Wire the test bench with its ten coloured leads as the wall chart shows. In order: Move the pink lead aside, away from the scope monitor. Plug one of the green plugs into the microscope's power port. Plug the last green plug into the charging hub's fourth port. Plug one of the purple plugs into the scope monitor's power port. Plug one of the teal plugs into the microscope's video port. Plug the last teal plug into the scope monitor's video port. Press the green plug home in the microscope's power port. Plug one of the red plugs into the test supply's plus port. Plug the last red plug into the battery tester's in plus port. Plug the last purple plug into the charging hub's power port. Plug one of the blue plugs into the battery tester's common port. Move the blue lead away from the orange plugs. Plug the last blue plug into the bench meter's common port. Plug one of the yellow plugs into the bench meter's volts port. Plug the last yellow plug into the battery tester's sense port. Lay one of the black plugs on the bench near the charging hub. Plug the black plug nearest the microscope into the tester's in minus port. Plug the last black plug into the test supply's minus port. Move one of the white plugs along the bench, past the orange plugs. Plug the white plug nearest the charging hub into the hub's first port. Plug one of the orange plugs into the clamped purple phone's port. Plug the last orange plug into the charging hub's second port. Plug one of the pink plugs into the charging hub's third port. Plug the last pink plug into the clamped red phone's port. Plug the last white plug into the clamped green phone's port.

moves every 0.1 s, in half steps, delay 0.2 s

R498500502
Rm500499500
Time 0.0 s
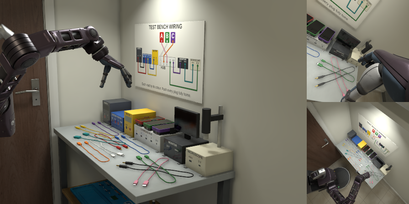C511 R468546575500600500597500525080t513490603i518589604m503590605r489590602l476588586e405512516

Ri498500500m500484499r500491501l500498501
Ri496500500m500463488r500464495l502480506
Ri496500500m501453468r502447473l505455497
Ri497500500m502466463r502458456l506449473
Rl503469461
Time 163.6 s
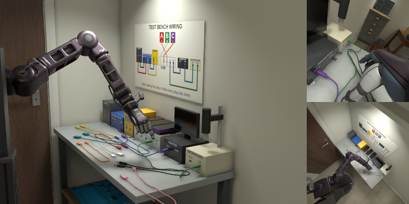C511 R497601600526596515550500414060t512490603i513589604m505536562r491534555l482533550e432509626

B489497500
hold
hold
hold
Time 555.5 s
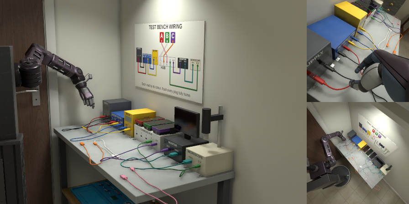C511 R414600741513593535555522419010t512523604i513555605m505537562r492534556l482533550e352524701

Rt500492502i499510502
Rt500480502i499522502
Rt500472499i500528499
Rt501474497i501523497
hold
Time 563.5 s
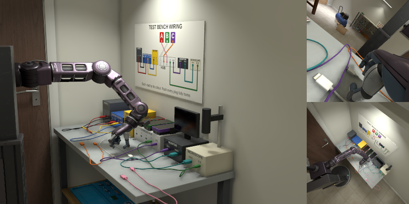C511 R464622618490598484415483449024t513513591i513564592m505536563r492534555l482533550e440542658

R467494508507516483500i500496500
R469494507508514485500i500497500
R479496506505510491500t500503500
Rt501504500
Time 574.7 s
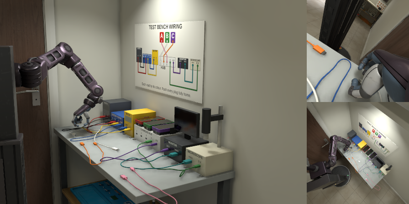C511 R412616684506599488412500453014t514521590i514558592m505536563r492534555l482533550e386523700

R574476421493484495500
R572476421493484495500
R572476421493482493500
R574476421493482493500
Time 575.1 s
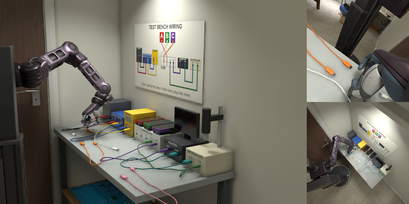C511 R428611669511598484418500442014t514521590i514558592m505536563r492534555l482533550e395522697

R574476421493482493500
R570484423495484493500
R562512433495486493500
R550546445495488495500
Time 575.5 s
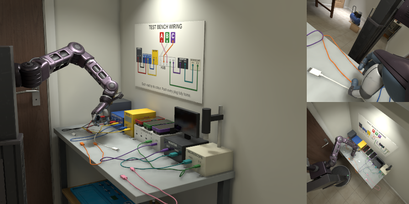C511 R443606652516597482426500433014t514521590i514558592m505536563r492534555l482533550e403523694

R529572469497492496500
R510580488
R500554498
hold
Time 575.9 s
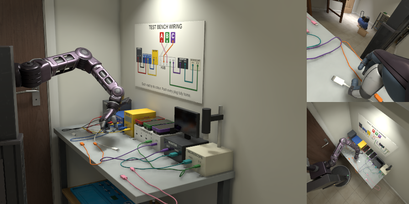C511 R454614641520596480432500427014t514521590i514558592m505536563r492534555l482533550e413530690

hold
hold
hold
R509520490500498500500
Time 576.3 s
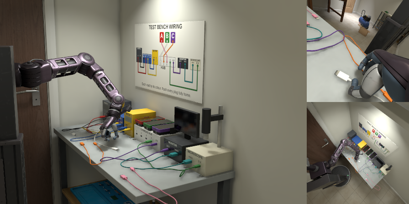C511 R454621641521596480432500427014t514521590i514558592m505536563r492534555l482533550e415535689

R517538481498496500500
R517544479
R510536488
R501528494
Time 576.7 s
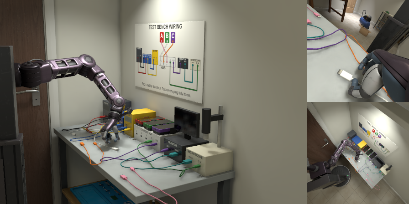C511 R456624640521596481432500426014t514521590i514558592m505536563r492534555l482533550e417539688

R498520498
R498510498
R498506500t500505500i500495500
hold
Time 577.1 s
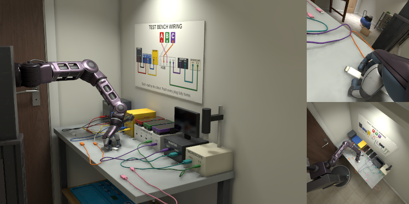C511 R458631638521596480433499426014t514521590i514558591m505536563r492534555l482533550e419544686

hold
Ri501496501
Ri500496501
Ri500496501
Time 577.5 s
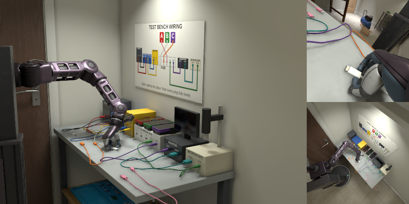C511 R458631638522596480433500426009t515524590i515554591m505536563r492534555l482533550e420544686

Rt499498500i499500500
Rt500506498i501494497m500500498r500500499l501500499
Rt501514494i503487493m500500497r500500497l501500498
Rt502519491i504483489
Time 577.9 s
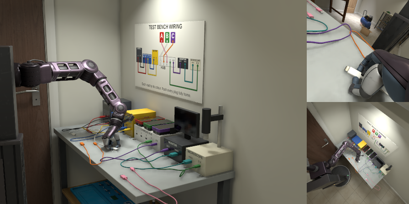C511 R457631638521596480433499426006t515525590i515551591m505536563r492534555l482533550e420544686

Ri504484490m500500497l501500498
Rt502519491i504483490r500500498l500500498
Rm500500497r500500498l500500498
Rr500500498l500500498
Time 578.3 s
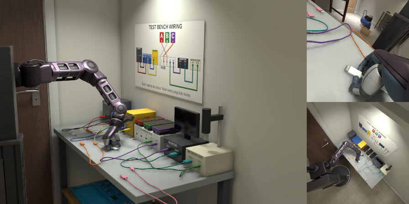C511 R458631638522596480433500426004t515527589i515550590m505536559r492534553l483533548e420544686

hold
Ri504483489m500500497r500500498l500501498
R496494501
R494476503
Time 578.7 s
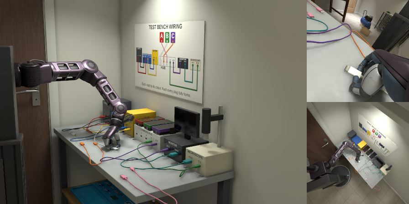C511 R458631638522596480433499426004t515527589i515550591m505536556r492534550l482533545e420544686

R491452506t502517491i504484490m500501498r500501498l500501499
R486430511t501512494i502488493l500501498
R484412513500498500500t501508496i502491495
R485400517500496500500t501511495i500489494m500501499r499501499
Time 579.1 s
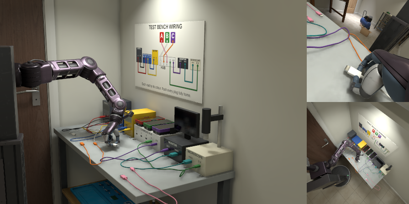C511 R457625639521596480433500426004t515527590i515550591m505537553r492534548l482534544e418540687

R487410520500486500500t502513493i497488492
R494438523500474500500t503515492i501485491r499501500
R500468524500464500500t503517491i502484490m500500501r500501500
R506490521498462500500t503516491
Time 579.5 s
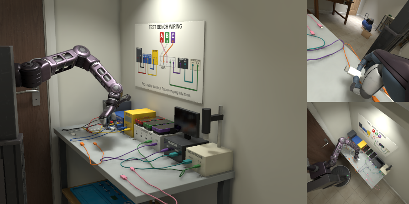C511 R454607643523596483439500421004t514527590i517550591m505538552r491535547l482535542e409526691

R506500521500460500500t502511494i501489494m500500499r500501499
R505502519500462500500t502508496i501492496m500500499
R505502519500462500500
R507502519500460500500m500500501
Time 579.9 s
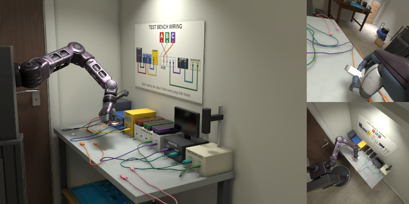C511 R455605647526596489462500407004t516527590i515550591m505538552r491536547l482535542e402522694

R508502521500460498500t500508496
R505502519500462498500
R505502519500462500500
R507502519500462500500
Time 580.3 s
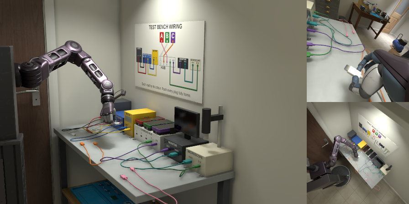C511 R457605652529596497490500401005t516526590i516550591m505538552r491536546l482535542e398521696

R508502521502462500500
R507502519502460500500
R507502519500460500500
R507502519500462500500
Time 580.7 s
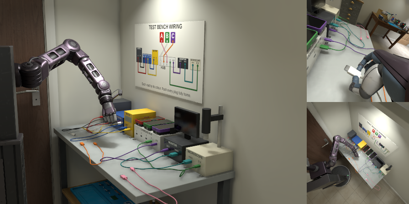C511 R459606656528596504514500401005t516526590i516550591m505538553r491536546l482535542e396519696

R512516522500464500500
R518542525500466500500
R526566524500474500500
R528578522t501511496i501490495r500500501
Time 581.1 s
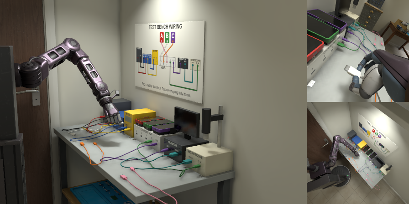C511 R461608661526596512540500408005t516526590i516550591m505538553r491536546l482535542e396517695

R522566512t501513494i501489493
R509534505t502515493i502487492
R500506500t502516492i503485491
Rt502515492i503486491
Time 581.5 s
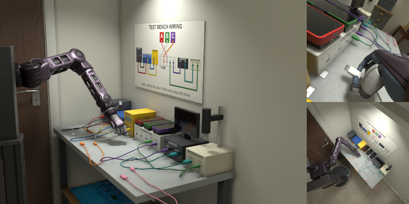C511 R466622666524596514551500414005t516527590i515550591m505538553r492536547l482535542e401531697

Rt501510495i502490495m500500499r500500499
R502500500500498500500t500508497i501492496
R515502508496498503500
R527502516491496506500
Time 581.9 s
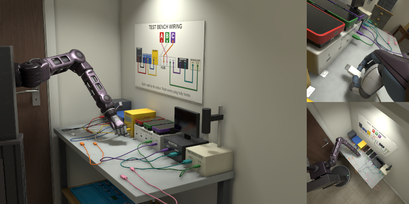C511 R467623666524596514551500414004t516527590i515550591m505538552r492536547l482535542e402531697

R529502517489496506500
R523502514493498505500
R513500508
hold
